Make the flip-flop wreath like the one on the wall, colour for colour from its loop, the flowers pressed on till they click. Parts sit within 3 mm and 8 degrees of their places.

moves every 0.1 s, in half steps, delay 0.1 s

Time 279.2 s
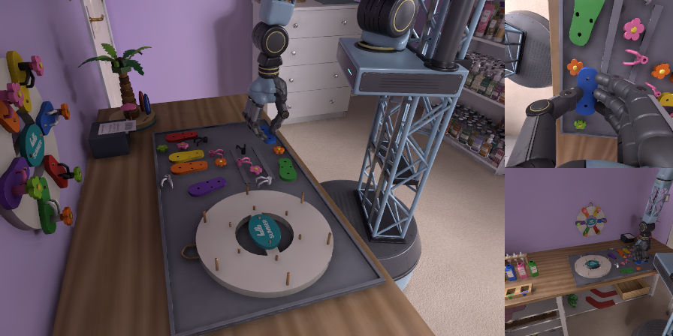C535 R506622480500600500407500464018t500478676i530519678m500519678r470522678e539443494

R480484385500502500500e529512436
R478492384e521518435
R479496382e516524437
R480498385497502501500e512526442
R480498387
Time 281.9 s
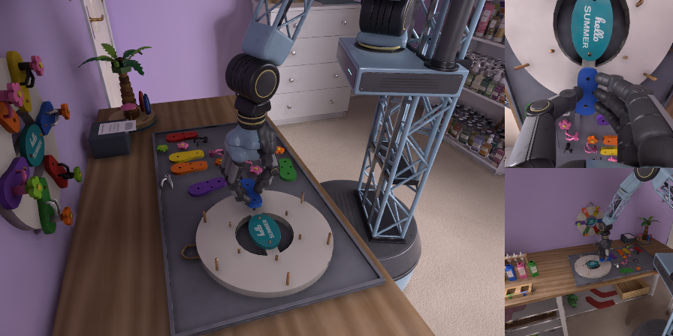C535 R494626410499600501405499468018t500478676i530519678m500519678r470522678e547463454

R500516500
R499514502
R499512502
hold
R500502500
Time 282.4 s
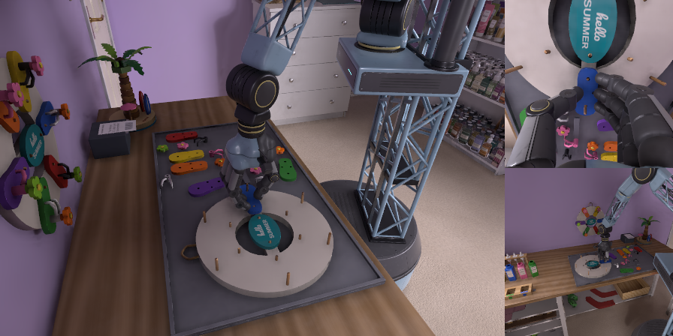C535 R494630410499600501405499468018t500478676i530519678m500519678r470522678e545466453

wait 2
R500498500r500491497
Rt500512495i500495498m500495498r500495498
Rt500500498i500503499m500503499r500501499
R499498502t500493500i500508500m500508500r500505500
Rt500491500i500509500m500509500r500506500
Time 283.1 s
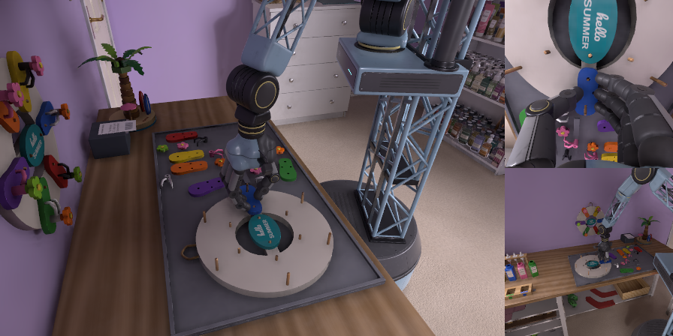C535 R494631410499600501405499468019t500478675i530520678m500520678r470523678e545466453

Rt500491501
Rt500496500i500503500m500503500r500502500
R500498500
R500490500
R499482502500498500500
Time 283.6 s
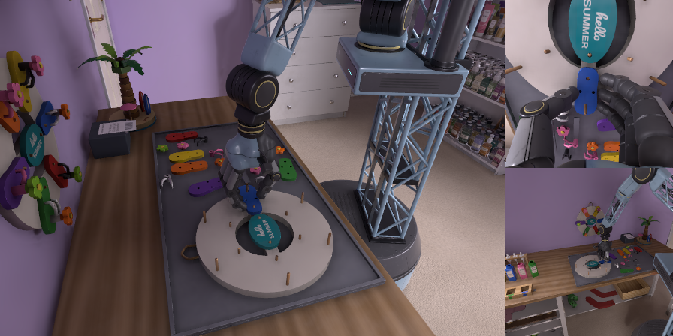C535 R494630410499600501405499468035t500470676i530528678m500528678r470528678e545466453

R490472513500490500500
R478464528500478500500
R462462548501464498500
R451468565501452498500
R439478579500442500500
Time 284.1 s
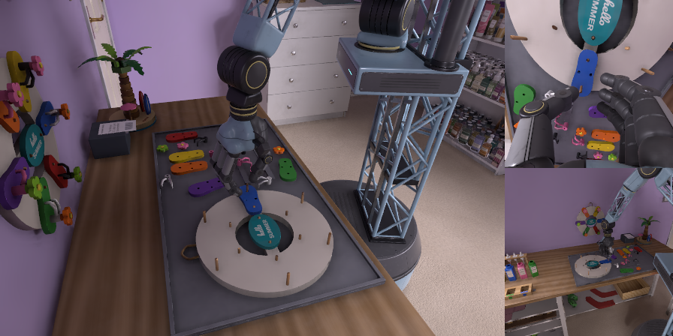C535 R488622417499600501414499450035t500470675i530528678m500528678r470528678e543460460

R434484586500434500500
R429490588501432498500e440494577
R429496588501432498500
R431500589500432500500
R431500589500432500500
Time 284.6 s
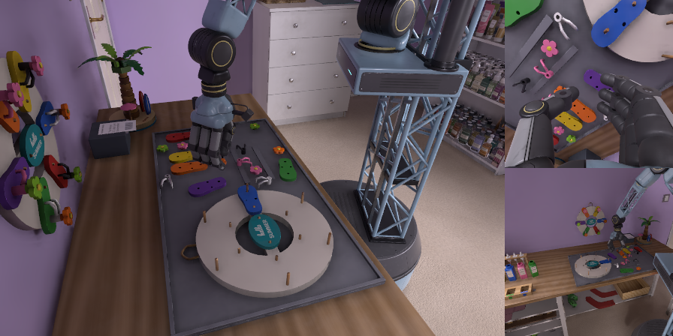C535 R470619440500600500459500409035t500470675i530528678m500528678r470528678e528457481

R430504591500432500500
R428508590502432501500
R434514586502436501500
R444518573500444500500
R454524557500456500500
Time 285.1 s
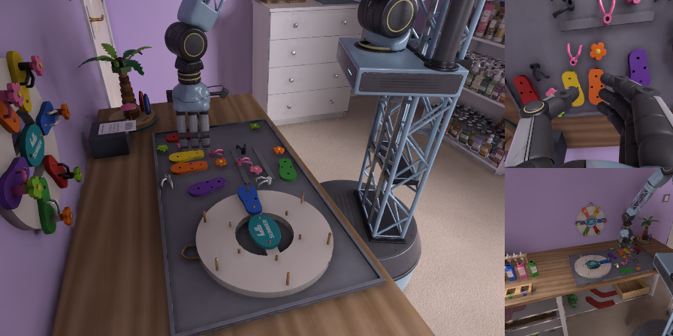C535 R452621464500600500519500402035t500470675i530528678m500528678r470528678e513461503

R470526540500470500500
R483522521500482500500
R492512510
R499506502
hold
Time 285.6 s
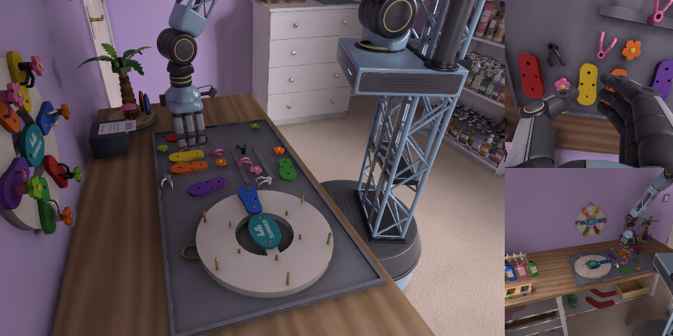C535 R446626471500600500539499408035t500470675i530528678m500528678r470528678e505466513

hold
hold
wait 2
R501514498502500501500
R503528499
R501536498
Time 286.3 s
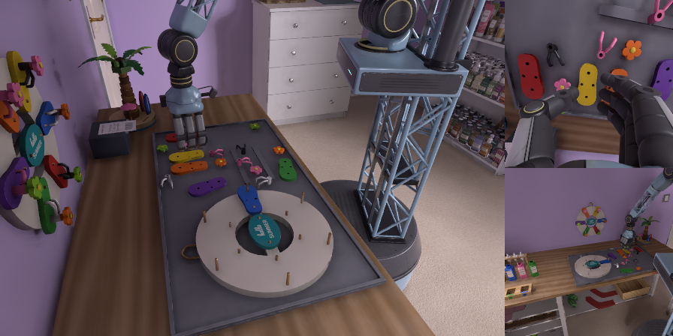C535 R446627471500600500538500408035t500470675i530528678m500528678r470528678e505467511

R499532502
R501524503
R500514500
R500506500
R500502500
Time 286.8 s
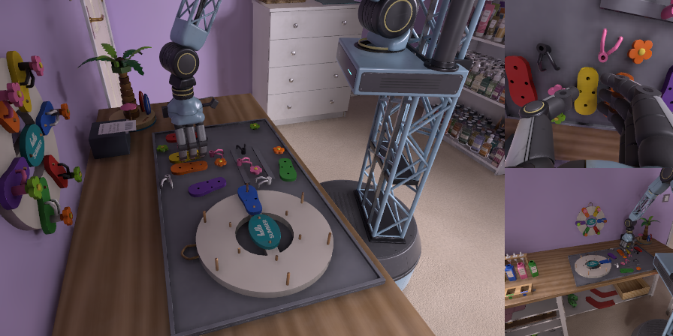C535 R446635471500600500538501408035t500470675i530528678m500528678r470528678e502471509

hold
hold
Rt500503500i500497500m500497500r500497500
Rt500504500i500495500m500495500r500496500
Rr500496500
Rt500504500i500495500m500495500r500496500
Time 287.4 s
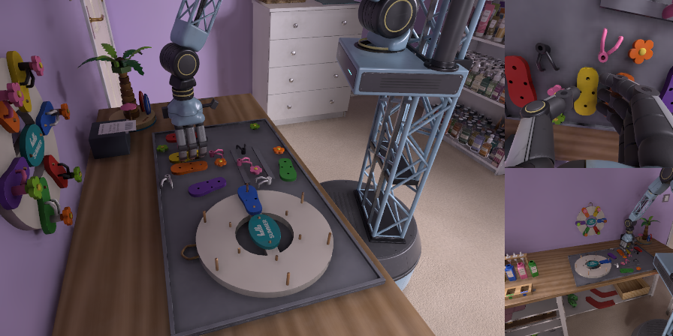C535 R446635471500600500538501408029t500473675i530525678m500525678r470525678e502472509

Rt500504500i500495500m500495500r500496500
Rt500504500i500495500m500495500r500496500
Rt500504500i500495500m500495500r500496500
Rt500504500i500495500m500495500r500496500
Rt500499500i500499500m500495500r500501500
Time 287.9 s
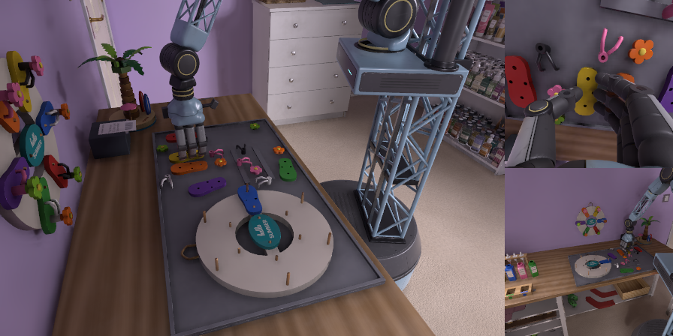C535 R446635471500600500538501408018t500477676i530519678m500518678r470521678e502472509

Rt500503499i500498499m500498499r500498499
Rt500510496i500495498m500496498r500495498
Rt500517493i500493497m500493496r500492497
Rt500518493i500492497m500492497r500491497
hold
R500496500
R501488498
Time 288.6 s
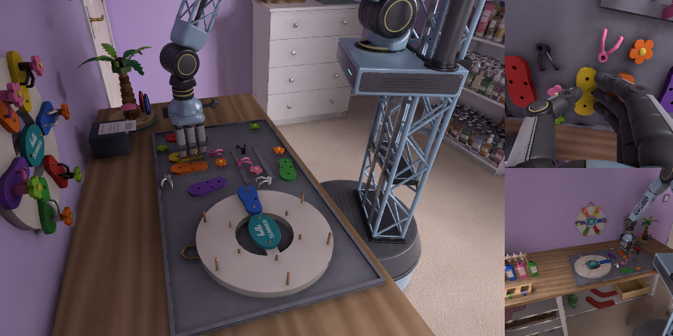C535 R446635471500600500538501408018t500476676i530517678m500517678r470520678e502471509

R504476491500502500500
R507464481500504500500
R515458463500508500500
R522456444500512500500
R530458424500516500500
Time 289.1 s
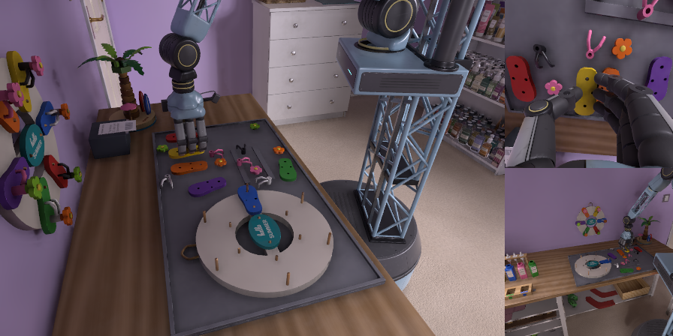C535 R448627465500600500534500406018t500476676i530517678m500517678r470520678e506467508

R534462406500520500500
R538470397501522498500e536488430
R539478393500522500500
R540486391500522500500
R540494391500522500500
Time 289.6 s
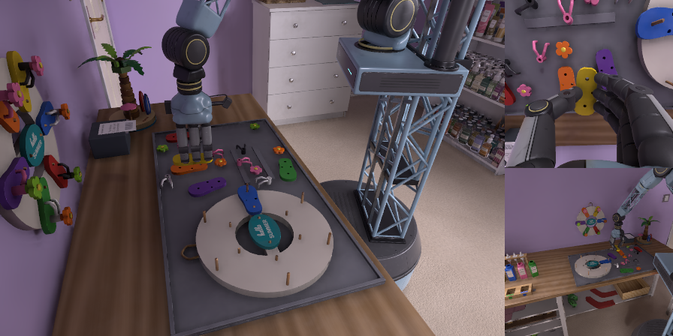C535 R458619439500600501516501401018t500476676i530517678m500517678r470520678e515463492

R540498391498522499500
R542500392498522499500
R541498394500522500500
R539500395500522500500
R536500402499520502500
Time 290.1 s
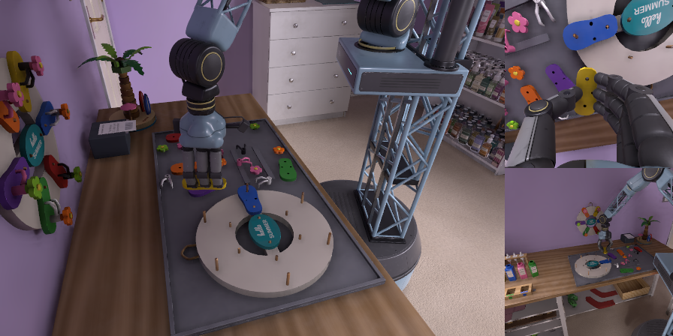C535 R469618410500600501494501400018t500476676i530517678m500517678r470520678e522467473

R532502418497518501500
R524504434497514501500
R516506453500510500500
R512506470500506500500
R506504485
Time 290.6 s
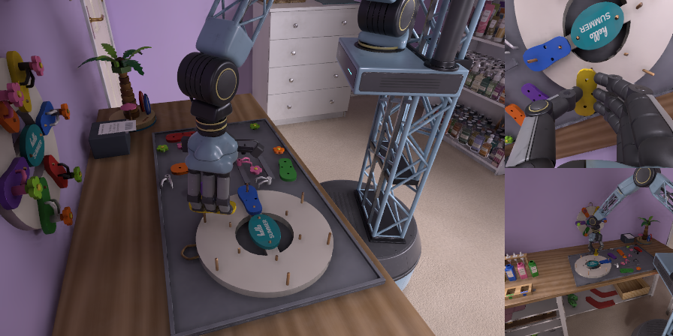C535 R476620391500600501481501402017t500477676i530517678m500517678r470521678e528473460

hold
hold
hold
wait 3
R505502498502502501500
R508504497501504503500
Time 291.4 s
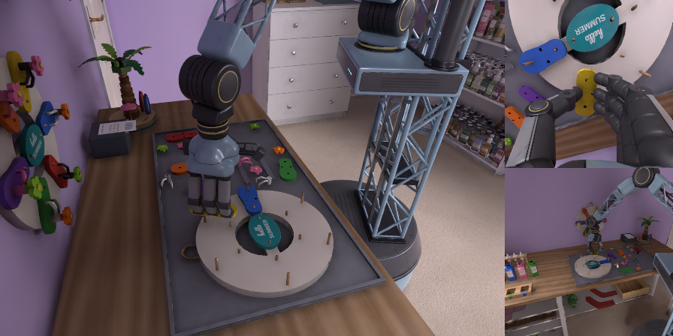C535 R476620390500600501480500402017t500477676i530517678m500517678r470521678e528474459

R508504497
R502504501
R499506502
R499510502
R500516500
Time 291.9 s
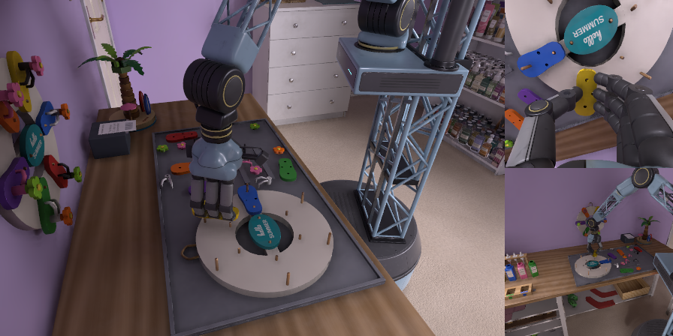C535 R477622389499600501479501402017t500477676i530517678m500517678r470521678e529474458

R500520500
R500524500
R499522502
R499520502
R500518500
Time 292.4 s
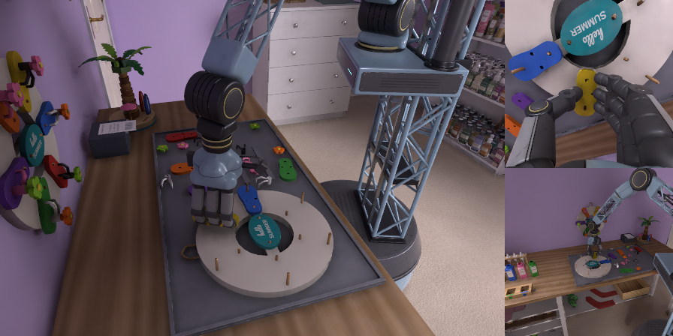C535 R477627389499600501479501402017t500477676i530517678m500517678r470521678e528477456

R502514501
R502510501
R500506500
hold
hold
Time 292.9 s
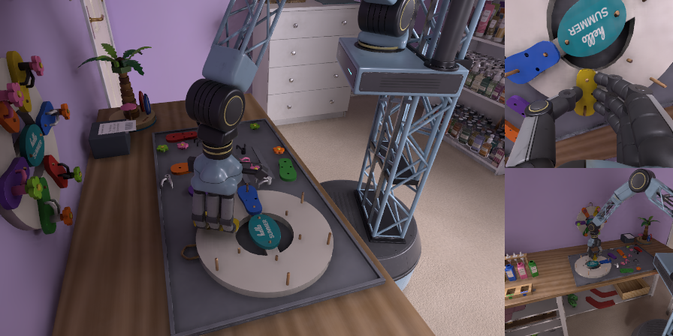C535 R477631389499600501479501402017t500477676i530517678m500517678r470521678e527479455

hold
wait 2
R499496502t500511496i500497498m500496498r500495498
Rt500501498i500505499m500504499r500502499
Rt500494500i500510500m500510500r500507500
Rt500492500i500511501m500511500r500507500
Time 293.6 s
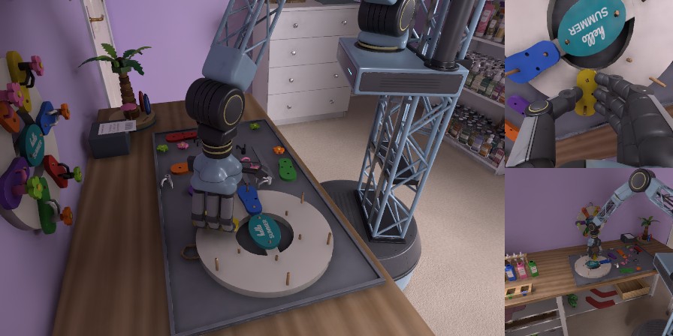C535 R477630390499600501479501402018t500477675i530519677m500519677r470522678e527479455

Rt500492501i500507501m500508501
Rt500496500m500503500
R502498501t500499500
R502492501
R500482500
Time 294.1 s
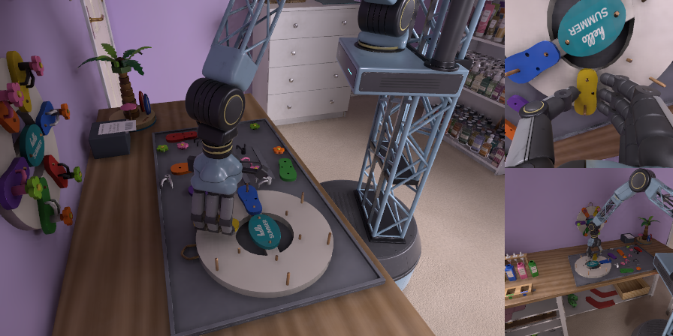C535 R477630390499600501479501402035t500470675i530528678m500528678r470528678e527479455

R498468506
R494460515500496500500
R484466541500490500500e501468530
R473478569500484500500
R464490591501480498500
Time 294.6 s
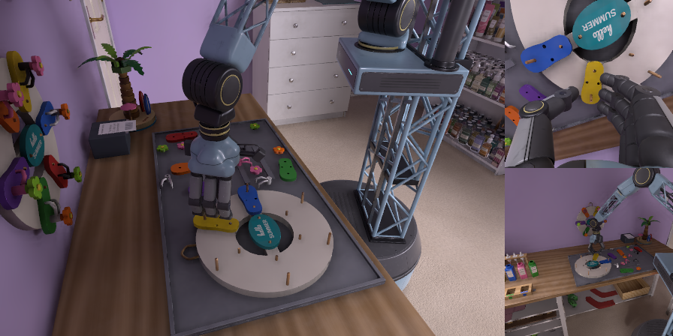C535 R475622395498600501484500401035t500470675i530528678m500528678r470528678e528473459

R458494602501476498500
R457498606501476498500
R458500608500476500500
R458500608498476499500
R458500608501476498500
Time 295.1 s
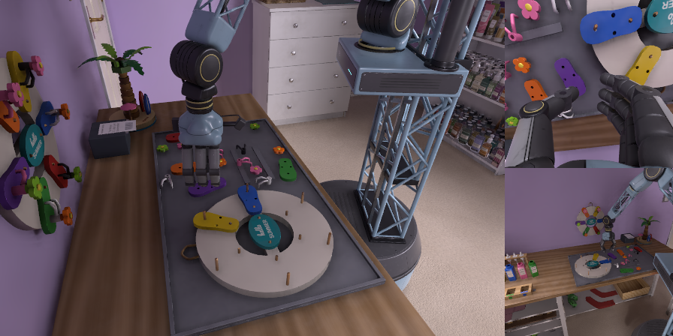C535 R464621423499600500506500400035t500470675i530528678m500528678r470528678e520467477

R458504604501476498500
R460508598501476498500
R466510588501480498500
R472514573500484500500
R480520550500488500500
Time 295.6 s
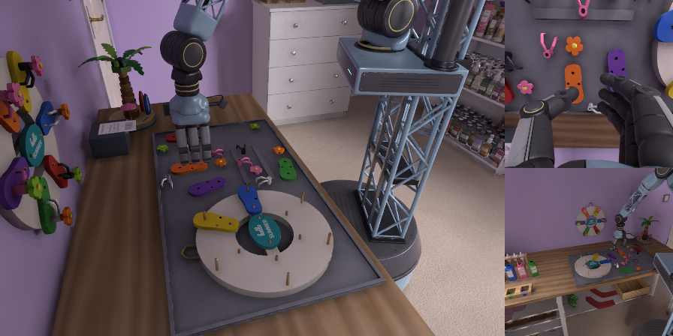C535 R454623449500600500526500404035t500470675i530528678m500528678r470528678e511465496

R487520534500492500500
R493514519
R498506506
R499502502
R500500500
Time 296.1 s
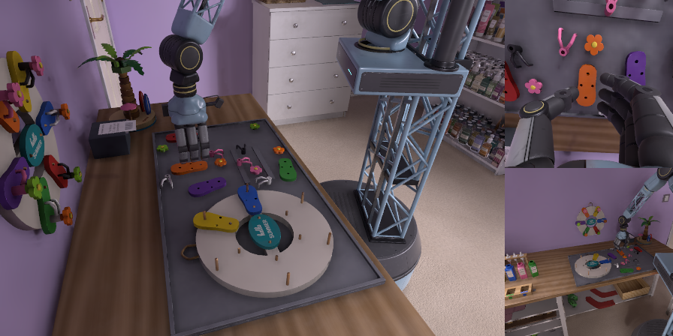C535 R451627455500600499531500405035t500470675i530528678m500528678r470528678e508467501

hold
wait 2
R500514500
R498528499502498501500
R498536499
R500532500
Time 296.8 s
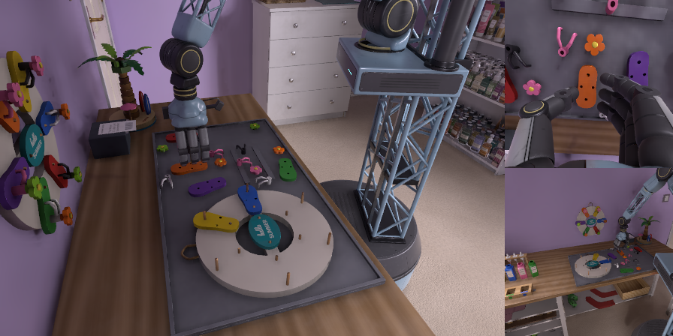C535 R451630455500600500532500405035t500470675i530528678m500528678r470528678e506469500

R499524502
R499516502
R500508500
hold
hold
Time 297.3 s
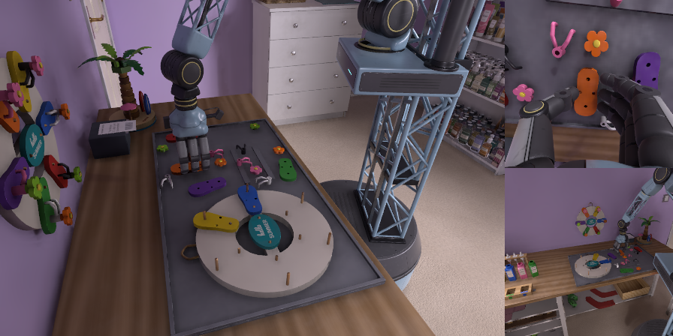C535 R451636455500600501532501405035t500470675i530528678m500528678r470528678e504473498

Ri500498500m500499500r500498500
Rt500504500i500495500m500496500r500495500
hold
Ri500495500m500496500r500495500
Rt500504500i500495500m500496500r500495500
Rt500504500i500495500m500496500r500495500
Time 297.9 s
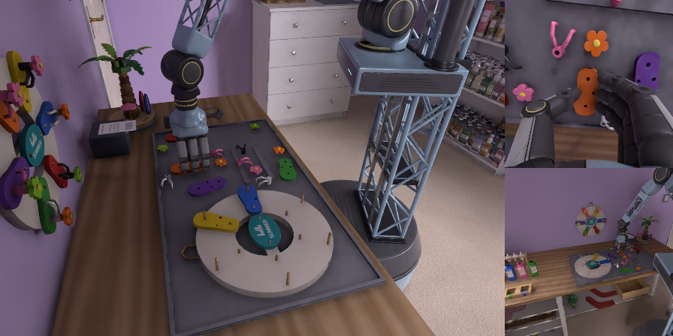C535 R451635455500600500532501405027t500474675i530522678m500524678r470523678e504473498

Ri500495500m500496500r500495500
Rt500504500i500495500m500496500r500495500
Rt500499500i500495500m500496500r500499500
Ri500499500m500496500
Rm500496500
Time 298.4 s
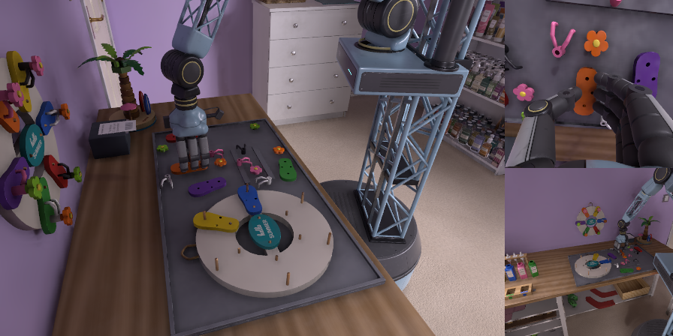C535 R451635455500600500532500405020t500475676i530517679m500518678r470519679e504472498

Rm500495500
Ri500499500m500501500r500499500
Rt500506498i500496499m500498499r500496499
Rt500513496i500493498m500495498r500493498
Rt500518494i500491497m500492497r500490497
Rt500513496i500494498m500495498r500493498
hold
R500498500
R501492498
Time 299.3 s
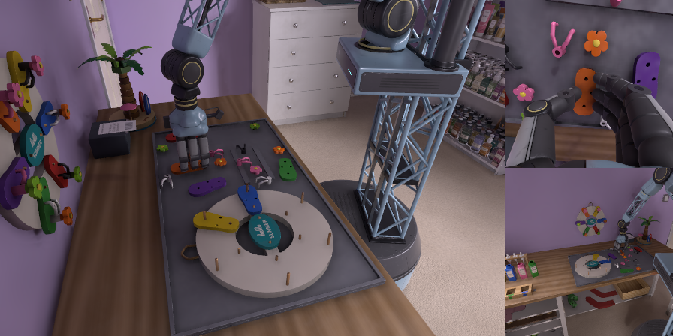C535 R451635455500600500532501405018t500475676i530516678m500516678r470518678e504473498

R501482496
R508468486500498500500
R513456471501494498500
R521452446501490498500
R528454423500488500500
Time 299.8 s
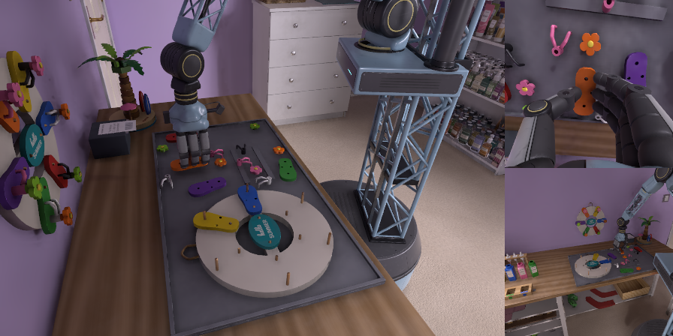C535 R452629452500600501534501406018t500475676i530516678m500516678r470518679e507469498

R538460403500484500500e533486455
R543464390500482500500e529494447
R546476381500480500500e524504443
R547486379500480500500e519514441
R547494379500480500500e518522438
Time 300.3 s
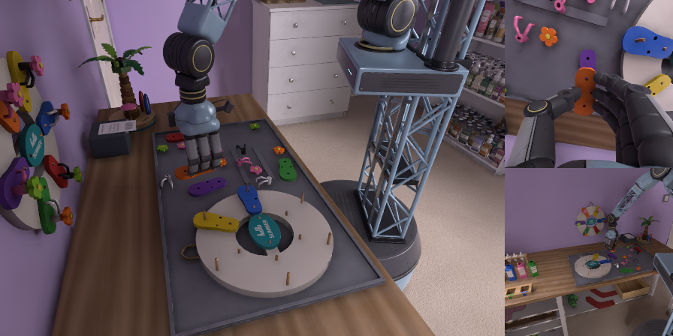C535 R462619425500600500547501412018t500475676i530516678m500516678r470518679e515466487

R546496381498480499500e516526437
R547500379498480499500e516530437
R546500381500480500500
R546500383500480500500
R544500386497480501500
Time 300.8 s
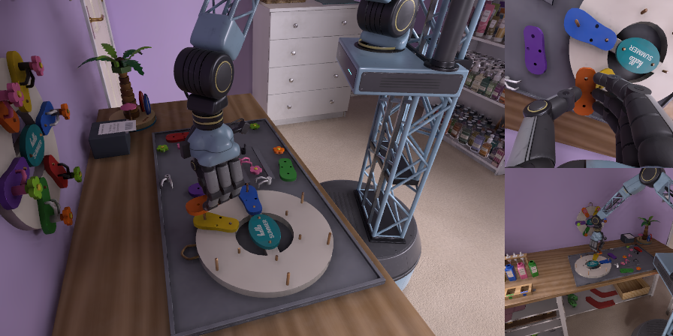C535 R475618393500600501563500422018t500475676i530516678m500516678r470518679e519474469

R538502401497482501500i500493497
R531502420499486502500
R524504438500490500500i500494498
R519506456498492499500r500493497
R508504475
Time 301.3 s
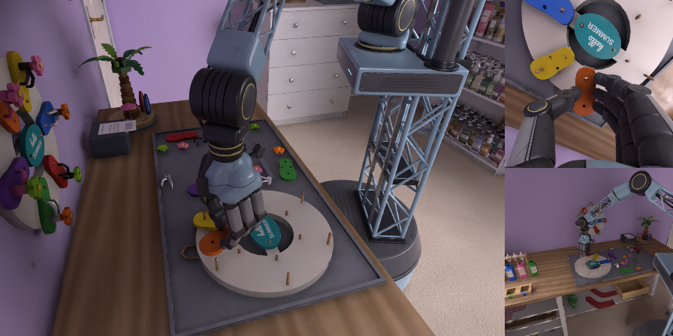C535 R484619368500600501574501433018t500475676i530516678m500516678r470518679e523484456

R503502493
R500500500
hold
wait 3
R501502498
R501506496499502502500
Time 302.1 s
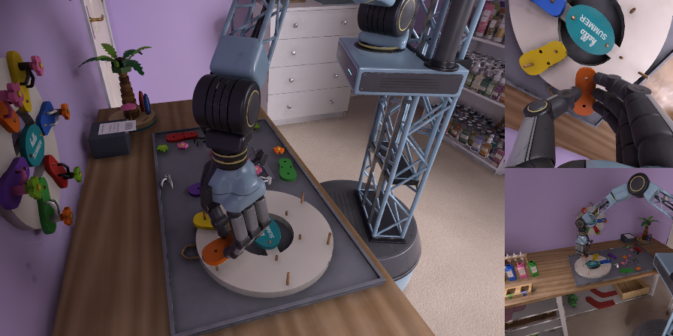C535 R485620365500600500575500434018t500475676i530516678m500516678r470519678e523486454

R501512496
R501514498
R498518499
R499522502
R499524502
